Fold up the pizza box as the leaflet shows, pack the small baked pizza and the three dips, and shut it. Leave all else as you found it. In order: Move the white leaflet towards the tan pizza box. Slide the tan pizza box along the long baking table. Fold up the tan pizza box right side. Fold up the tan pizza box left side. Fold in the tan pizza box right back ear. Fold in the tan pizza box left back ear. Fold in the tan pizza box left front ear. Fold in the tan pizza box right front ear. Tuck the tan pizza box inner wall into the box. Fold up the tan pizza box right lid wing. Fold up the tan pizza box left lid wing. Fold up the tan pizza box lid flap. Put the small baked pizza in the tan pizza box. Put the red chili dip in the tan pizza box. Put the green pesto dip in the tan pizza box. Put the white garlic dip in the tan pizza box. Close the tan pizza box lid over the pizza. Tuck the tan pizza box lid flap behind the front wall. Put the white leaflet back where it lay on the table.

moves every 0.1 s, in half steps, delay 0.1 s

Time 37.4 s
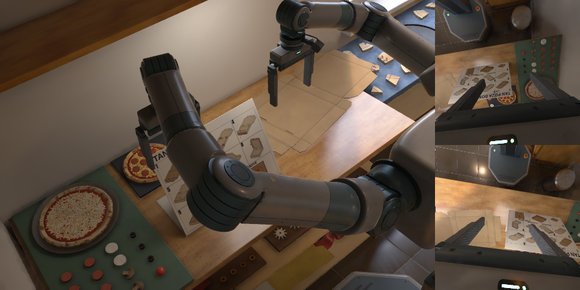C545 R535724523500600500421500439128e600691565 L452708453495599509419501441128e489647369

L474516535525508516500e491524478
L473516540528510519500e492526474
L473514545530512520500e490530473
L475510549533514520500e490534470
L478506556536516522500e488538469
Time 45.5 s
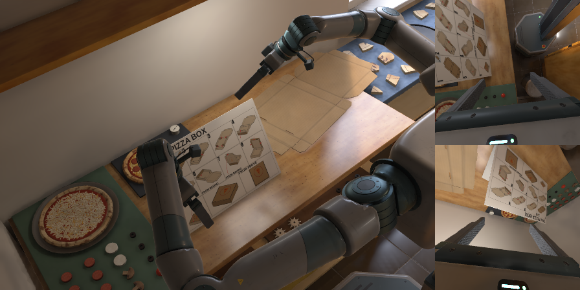C545 R499729542433574507463474411128e615703576 L461748439521597516561500421128e473710352

R458448519558450566500e564546528
R475444504563448565500e569550525
R492442487569446565500e570546523
R511446468573446563500e570546520
R530452450574446561500e570548517
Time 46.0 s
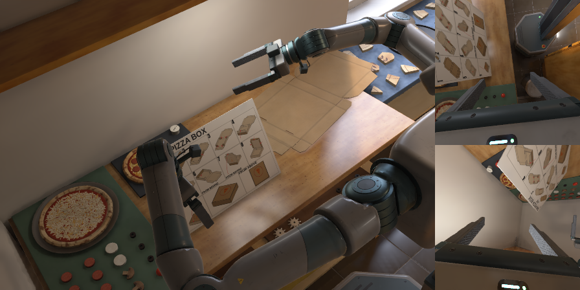C545 R492719544407536500502507400128e628711581 L461748439521597516561500421128e474710352

R548460433577446561500e569546515
R564470418578446559500e569548512
R581480406577446558500
R595496397576446555500
R607508391572446554500
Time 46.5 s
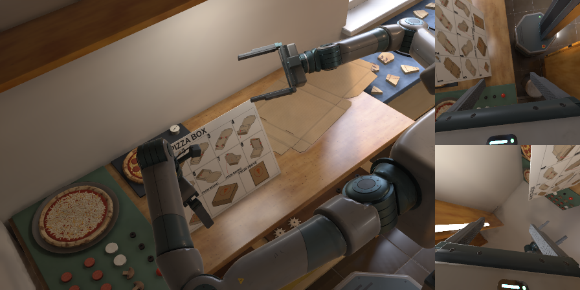C545 R502712530403503475522561424128e642720584 L461748439521597516561500421128e474710352

R617520388569446552500
R626532389565448549500
R631540393562450547500
R631548399558452543500
R630552407553454540500
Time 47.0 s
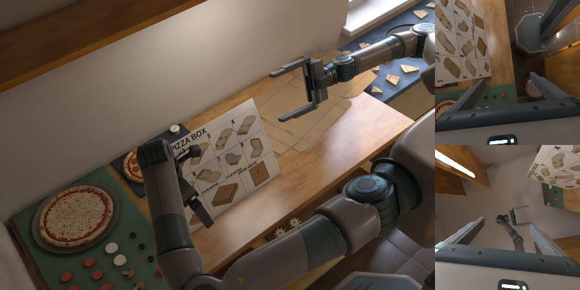C545 R525718509419492442514594468128e655726585 L461748439521597516561500421128e474710352

R624554418547456538500
R619554429540460533500
R609552439536464529500
R597548451529468524500
R583540460526472519500
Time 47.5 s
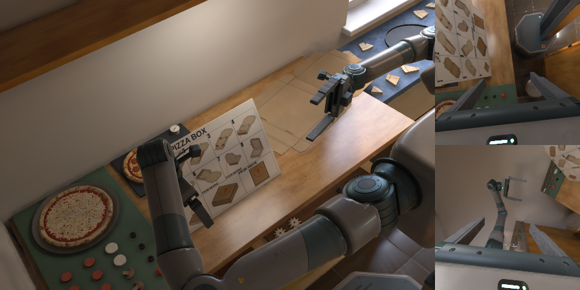C545 R548728494440496420495600499128e665729584 L461748439521597516561500421128e474710352

R568532469521476516500
R552526477514482511500
R536518485510488507500e510512497
R522510491e502510497
R511502496503496502500
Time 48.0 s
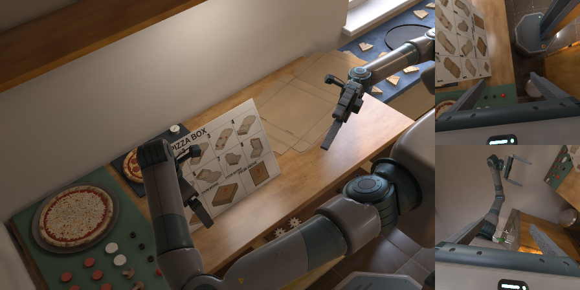C545 R560734489451500413485598509128e669730584 L461749439521597516561500421128e474710352

hold
hold
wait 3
R506498499
R507498498
hold
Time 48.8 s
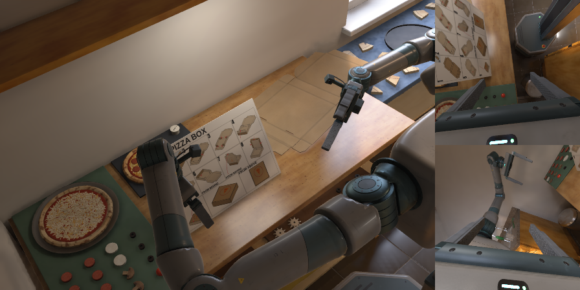C545 R560734488452501412484598510128e669731584 L461748439521597516561500421128e474710352

R506498499
hold
hold
R483494512505498504497
R461492528512498507490
R433486549524496511500
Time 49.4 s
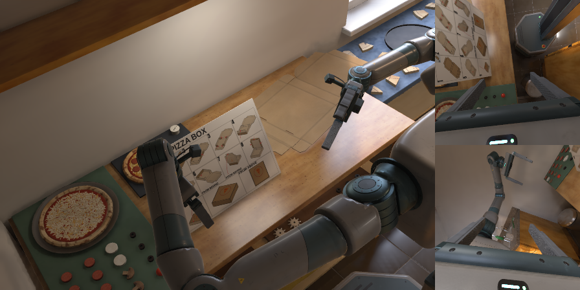C545 R559734489452501412483598511118e669731584 L461748439521597516561500421128e474710352

R412482564530494513494 L503498500
R396480575536492515500
R390478580538492516493
R387478580540494517500e397430497
R389478581540494517494
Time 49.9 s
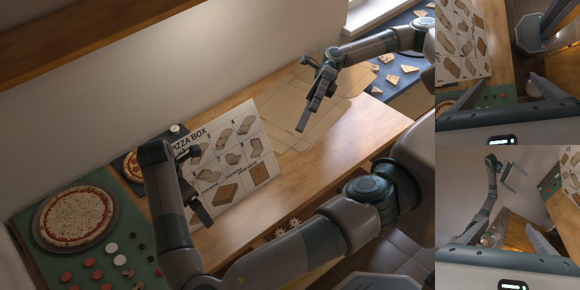C545 R541731502456516412473592530105e654721585 L461749439521597516561500421128e474710352

R389478581540494517500
R387478583541494516494
R386480582541494516500
R384484581540494517494
R384496578538494516500e377458457
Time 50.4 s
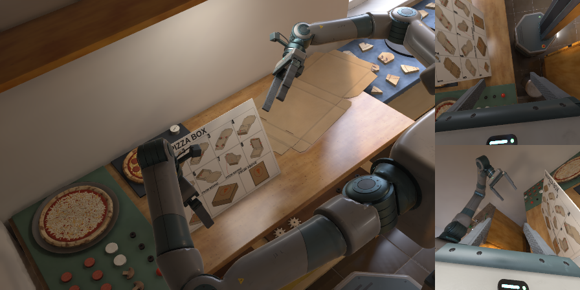C545 R518727518458534416461577551087e634709583 L461748439521597516561500421128e474710352

R382510574536494515495e376472449
R381532565532496514500e373486442
R381550558530496513496
R384568551526496512500
R389576544524498511500
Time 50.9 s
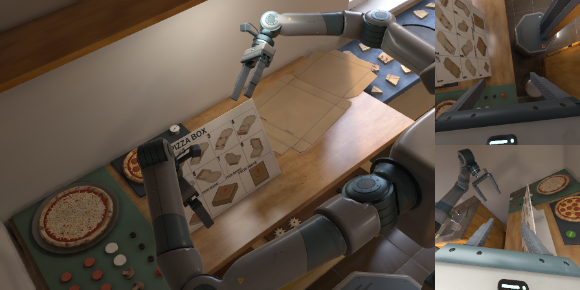C545 R494732532457548423452560564078e610704573 L461748439521597516561500421128e474709352

R405574533521498508500
R425562526517500508500
R454540515
R478522509506500502497
R495508504504500501497
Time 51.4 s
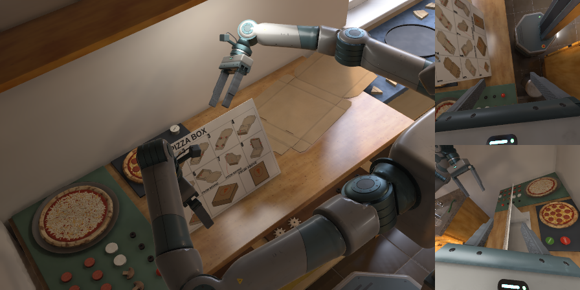C545 R477744538456554428448550569076e588708557 L461749439521597516561500421128e474709352

hold
R503500500
R503498500500502500500
hold
hold
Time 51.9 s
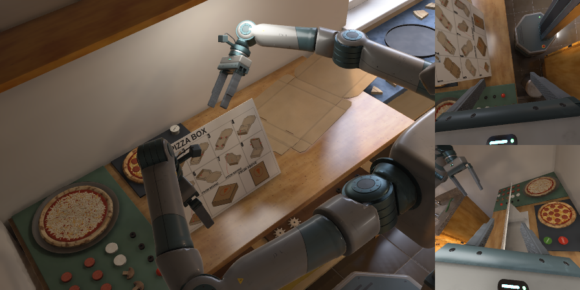C545 R476745539456555429448549570075e585708555 L461748439521597516561500421128e474709352

hold
hold
R505498496
R508496496
hold
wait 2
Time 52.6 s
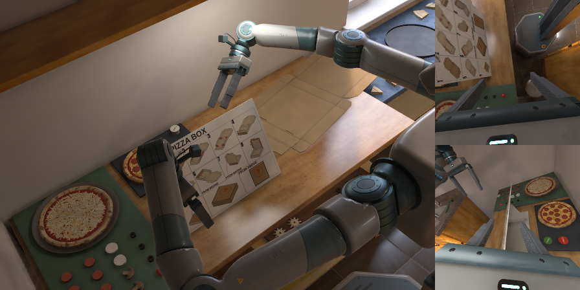C545 R476745538456555429448549570075e586708556 L461748439521597516561500421128e474709352

R504498498
hold
hold
R494510481500500500494
R484522465500500500485
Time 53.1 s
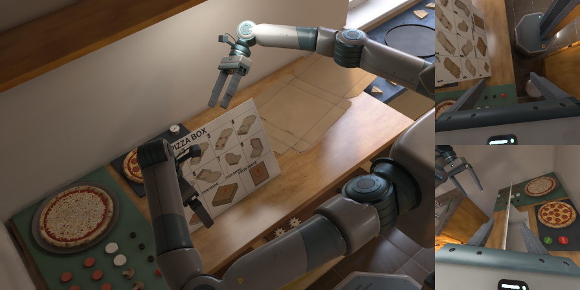C545 R476745538456555429448549570075e586708556 L461748439521597516561500421128e474709352

R475532451
R469536444500502500490
R471538443
R469540444499502502490
R471538446
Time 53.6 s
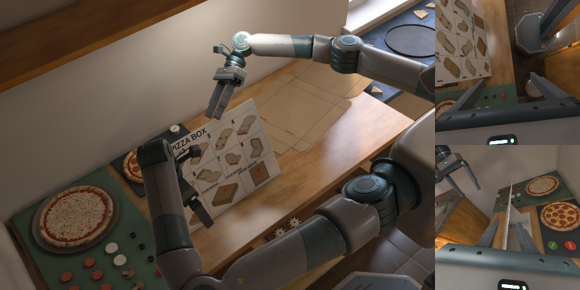C545 R471751530456555429448549570050e583712552 L461749439521597516561500421128e474709352

R471538446500500503494
R476534452502500501500
R480526460
R489516474
hold
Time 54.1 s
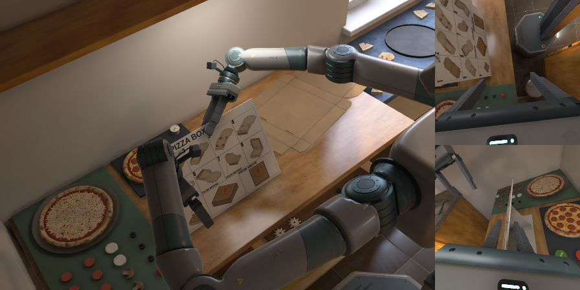C545 R465758520456555429448549570034e578716546 L461748439521597516561500421128e474709352

hold
R504500498500500500466
hold
hold
hold
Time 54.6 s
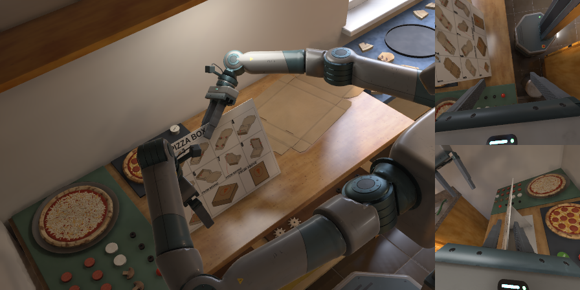C545 R464759519456555429448549570034e577717545 L461748439521597516561500421128e474709352

hold
hold
R506496499
R506488499
R507478500
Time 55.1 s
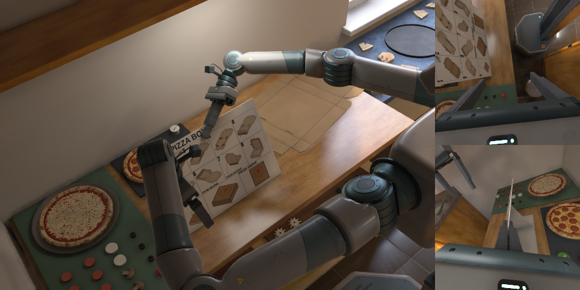C545 R464759519456554429448549570003e576717544 L461748439521597516561500421128e474709352

R522450507502502501500
R544426515500504500500
R577428531499506502500e589456597
R606444542497508500500
R625468549497510500500
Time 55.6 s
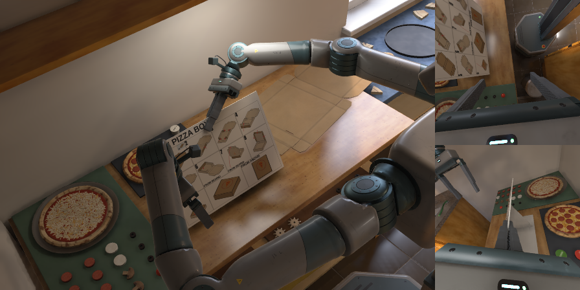C545 R468751521454555431449548572003e584712554 L461749439521596516561500421128e474709352

R635482554498510499500
R635490554498510499500
R636494552498510499500
R636496552498510499500e637488564
R636498555498510499500
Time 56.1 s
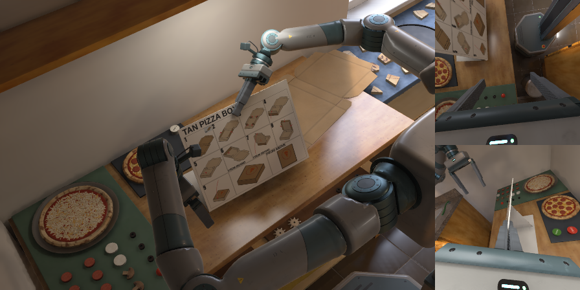C545 R492747531448555434455548575003e613707575 L461748439521596516561500421128e474709351

R635496557498510499500
R634498558498510499500
R631498562498510499500
R628498566498512499500
R622498574498514499500e630500513
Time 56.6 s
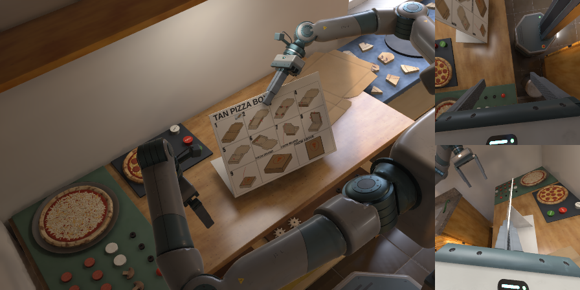C545 R518747543444555438461548578003e642706584 L461748439521597516561500421128e474710351

R616498585498516499500e628500506
R606498595498518499500e614504501
R596500605498520499500e602508497
R583500615500520500500e584512495
R572502624500522500500e570510493 Le495504506
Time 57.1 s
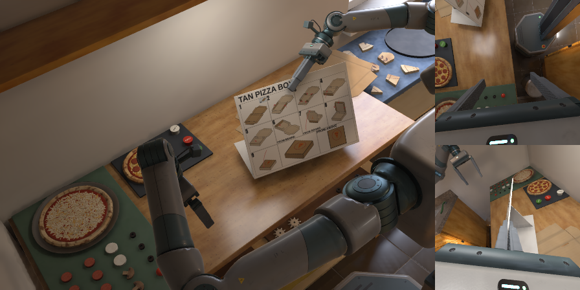C545 R540748560437555445471549582003e667706586 L461748439521597516561500421128e474710351

R561502631499524502500e555508494
R553502635499524502500
R545500639499526502500
R542500640500526500500
R542500640500526500500
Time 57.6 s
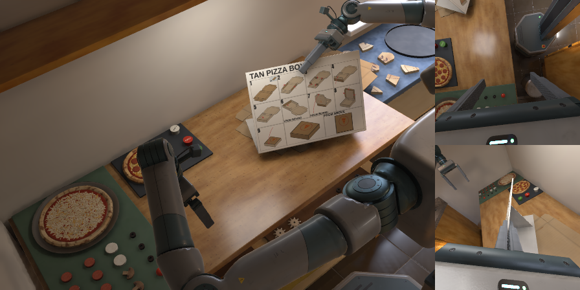C545 R551748586429555455483549586003e678707585 L461748439521597516561500421128e474710351

R541500641500526500500
R541502641500526500500
R541502641500526500500
R541502641500526500500
R540500636500526500500e470504503 L504500501
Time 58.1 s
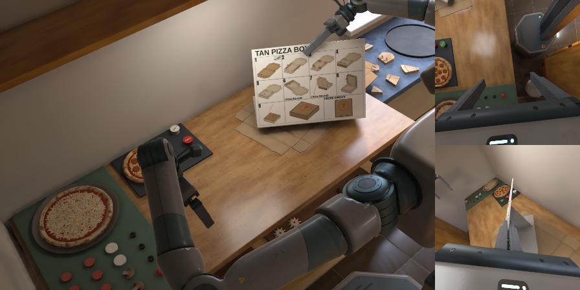C545 R559749614423555468498549587003e679709585 L461748439521597516561500421128e474710351

R537500620499524502500e468504506 L514504518
R529500597499520502500e468504506 L530510540500498500500
R519498562e473504502 L547520571501496498500
R512498531e479502502 L562526594502496497500
L571530609502494497500
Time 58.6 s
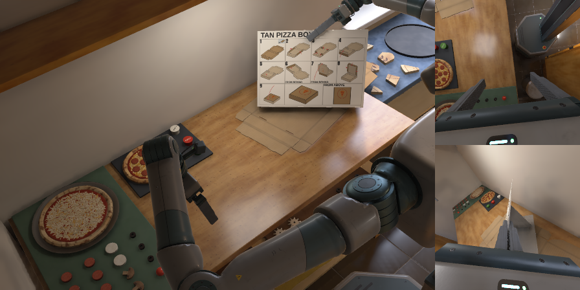C545 R565750637419555479511549586003e675710585 L464750444521597516561500421128e472711355

R502496501500502500500 L576532612504494498500
L579534615504494498500
L579534615504494498497
R502496497 L578534616504494495500
L578532616
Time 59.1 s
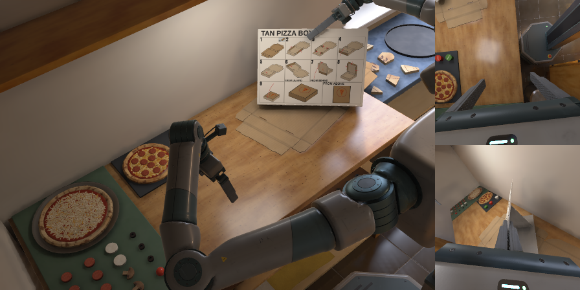C545 R565750639419555480512549586003e675710585 L478757466521596518564500424125e464718373

L578532616505496496500
L578532616504494498500e486538622
L578534616505494496500e493538625
L578534616504494498497e498534626
L578532616504494498500
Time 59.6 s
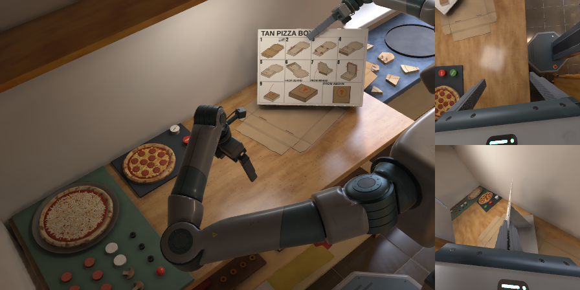C545 R565750639419555480512549586003e675710585 L493764490523595521567500426125e460726397

L578532616504494498500
L576534615505494496500
L576534615
L576534615505494496500
L576534615
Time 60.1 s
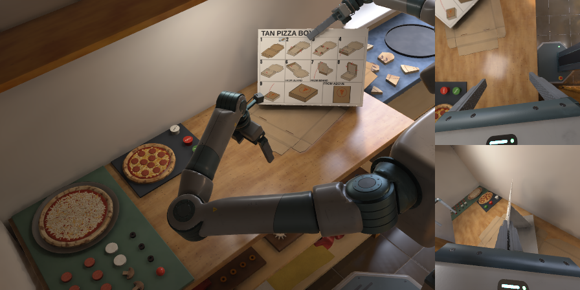C545 R566750639419555480512549586003e675710585 L507771513524594523570500429122e462733422

L573534615504494498500
L572534617
L568536619504496498500
L565538619504496498500
L563540620
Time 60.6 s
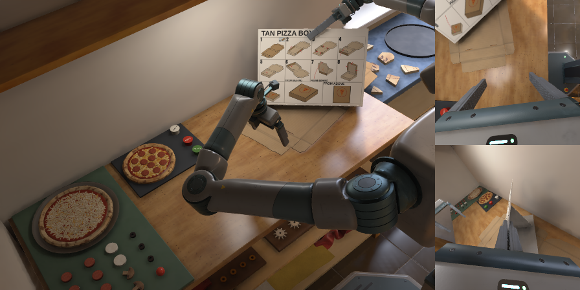C545 R566750639419555480512549586003e675710585 L522778537525593525572499431122e470739446

L560540620503496500500
L557540621
L553542623503498500500
L550542623
L547544623
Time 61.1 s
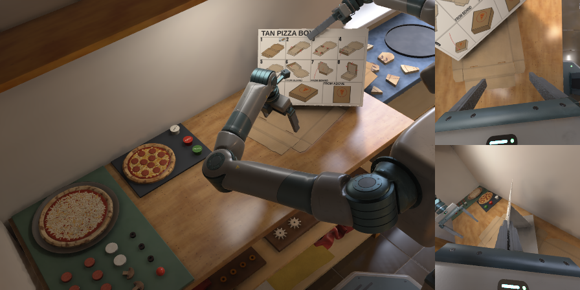C545 R566750639419555480512549586003e675710585 L533786561525593526573499432122e483742467

L546544622
L544544621
L538538606
L531530586
L517518553
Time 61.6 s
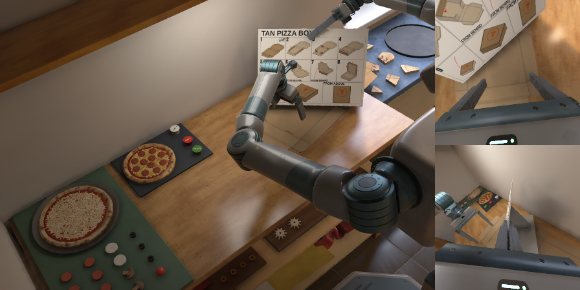C545 R566750639419555480512549586003e675710585 L543795586526593526573498432122e502742486

hold
hold
hold
hold
hold
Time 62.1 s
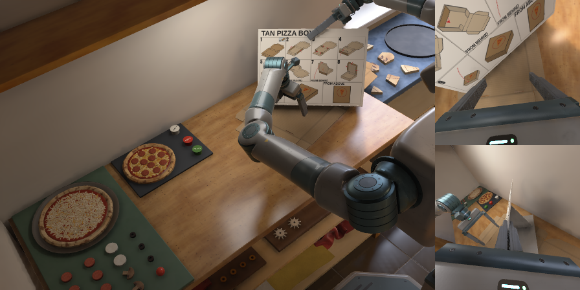C545 R566750639419555480512549586003e675710585 L545798593525593527574500432122e508741491

hold
hold
R499494494
R495494494 L496496495
hold
hold
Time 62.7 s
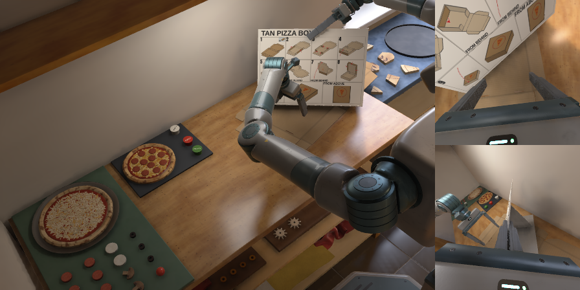C545 R565750639419555480512549586003e675710585 L545798593525593527574500432122e508741491

hold
hold
L497526490
L496554485
L494578478
L494582478
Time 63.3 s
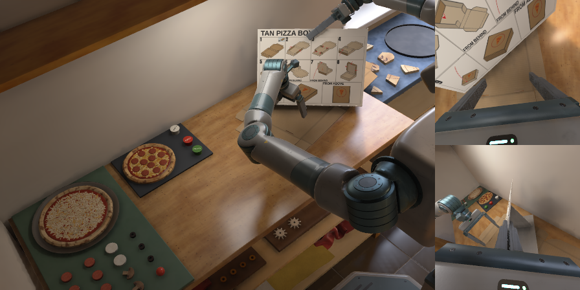C545 R565750639419555480512549586003e675710585 L544801592525593527574500432122e508743490

L496574482
L498560489
L500542493
L500530493
L498518479500502500500
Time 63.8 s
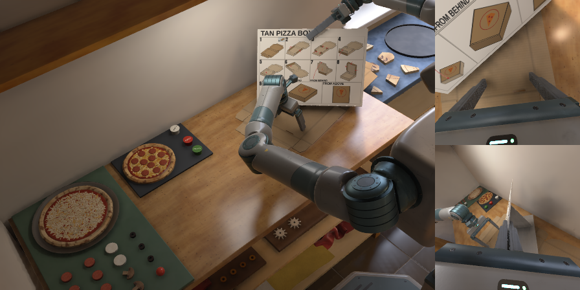C545 R565750639419555480512549586003e675709585 L544815590525593527574500432122e508750487

L496508459500504500500
L492508431500508500500
L488508406499512502500
L486508392499514502500
L487508385499514502500
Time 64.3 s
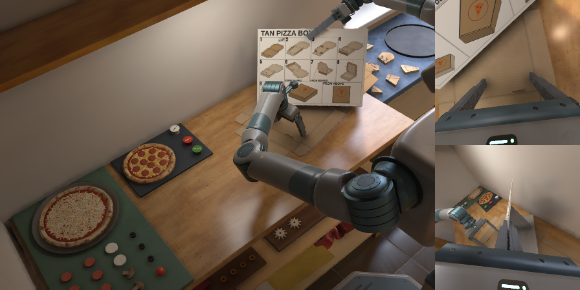C545 R565750639419555480512549586003e675710585 L543816582527592528572500430122e502753481

L486508382499514502500
L487508380499514502500
L487508380499516502500
L487508380499516502500e451520418
L485508381498516503500
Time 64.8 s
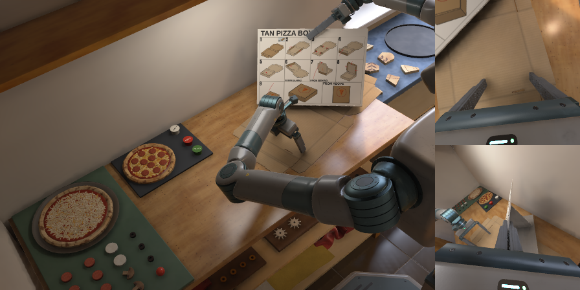C545 R565750638419555480512549586003e675710585 L541816561529592525566500425122e489757465

L482508381498514503500
L476508382499514502500
L473508382499514502500
L465508384499512502500
L457508385499510502500
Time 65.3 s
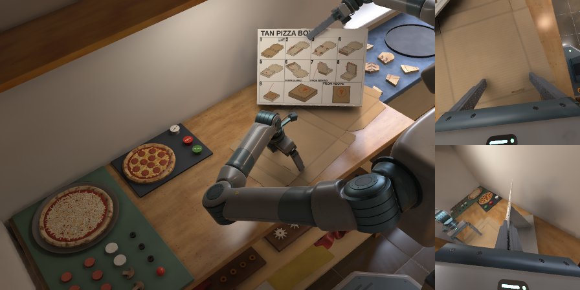C545 R565750638419555480512549586003e674710585 L537816539531592523559500419122e479759447

L445508391499508502500
L434508395
L427508400
L421508403
L417508407
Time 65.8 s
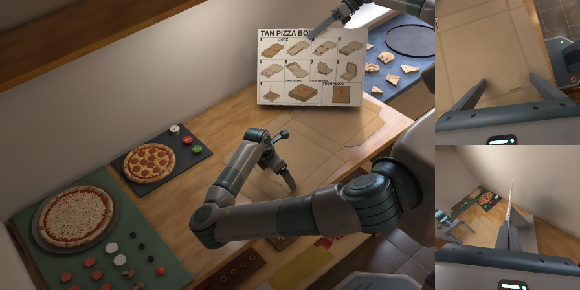C545 R565750638419555480512549586003e674710585 L527816519532592521555500416122e471756427

L413508409
L411508413498498503500
L409508414
L409508414498496503500
R498498496 L409508414
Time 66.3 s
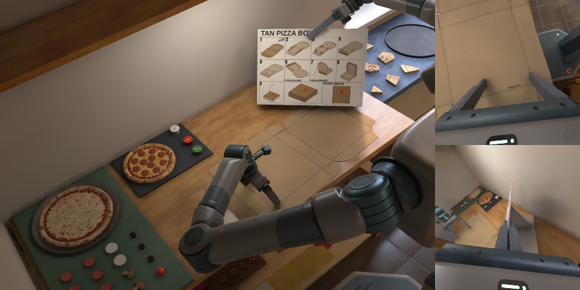C545 R565750638419555480512549586003e674710585 L511816503532592521555500417122e467751407

R498512496 L409508414499496502500
R498528496 L413508417
R500542497 L424508425
R501548496 L439508439499498502500
R501540496 L460508460
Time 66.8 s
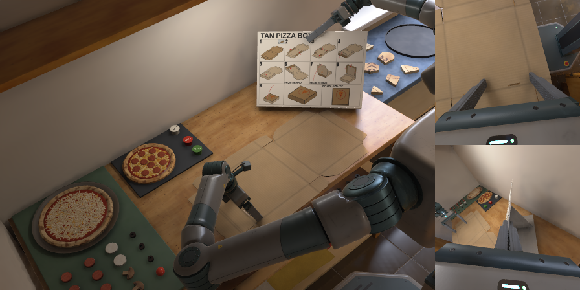C545 R565753638419555480512549587003e674712585 L495816488532592522557500418122e466744389

R500530497 L478508476
R500516497
R500506497
R500504497498500499500
hold
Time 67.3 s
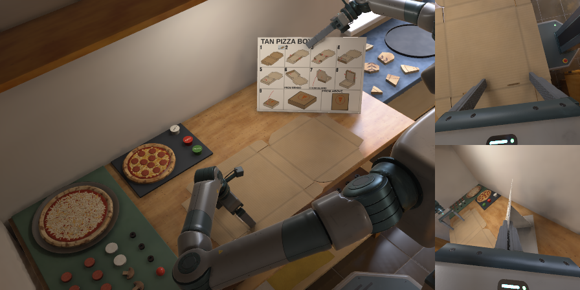C545 R565759638419554480512549586003e673715585 L490816484531592522557500418122e466742384

hold
hold
R501500496 L496486495
R501500496503500500540 L496468495
R499500494503500500540 L498452496e493476502
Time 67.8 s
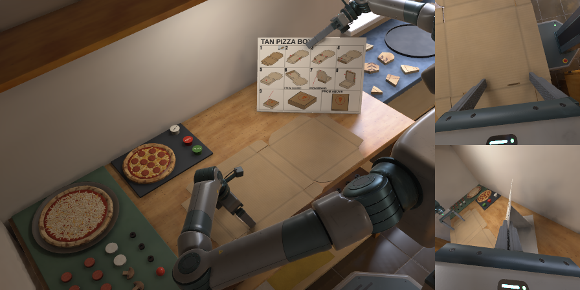C545 R565760638418554480512550586003e673715585 L490816483531592522557500418122e466742384

R501496498503500500540 L500448500499500502493
R504478508500500500517 L500456513492500501500
R506458519500500500526 L499464532483502500487
R506432535 L493466555470506500500
R506418539 L490462573462508501491
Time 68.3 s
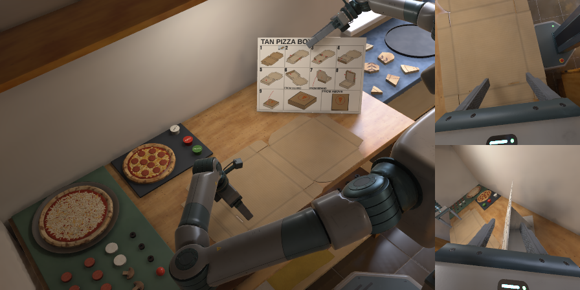C545 R565757639419554480512549586070e672714586 L490808485531593518557497418104e464739387

R500424513502498497500 L490456583454510501500
R492440471506494495507 L491452588453508502490
R484450425510490490500 L492448587452508501500
R476452392514486488504e543446492 L493446585453510502495e533458705
R472456371516484485500 L493452575459508502500e537446683
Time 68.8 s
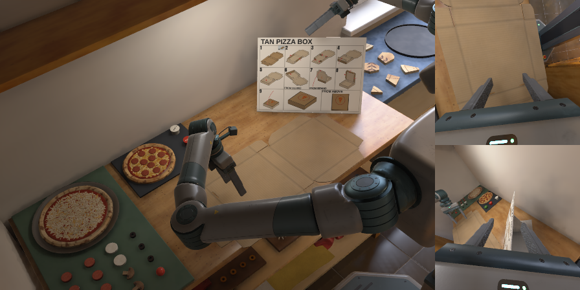C545 R564745640420557479511547588077e671707586 L487801501532594489553473419085e464738422

R469466362516482485500 L493460562466508502500e538440649
R466484356518482483500 L496474539478504503500e528452599
R467500355518480483500 L497484520e518472556
R467518355518480483500
R467534358518480483503
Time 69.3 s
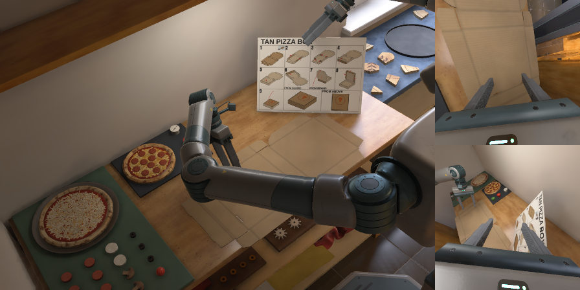C545 R558740614429567479505535593081e679696584 L486794512531589468549456425080e469729448

R468546360518480483500
R468552363518480483500
R470554364519480482500e447464500
R470554364518480483500
R468554363519480482500
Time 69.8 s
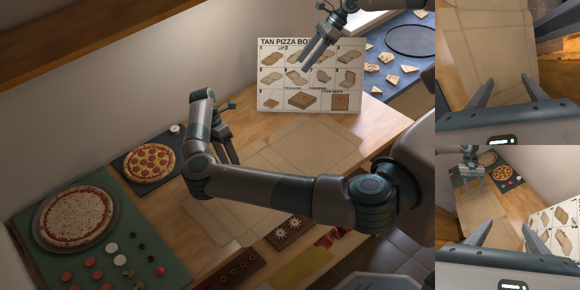C545 R551748587441578479496523597084e675690583 L486793513530590467549456425080e469728449

R469554364518480483500
R468554366519480482500
R470554367518480483500e394456488
R470554367518480483500e380458483
R470554367518480483500
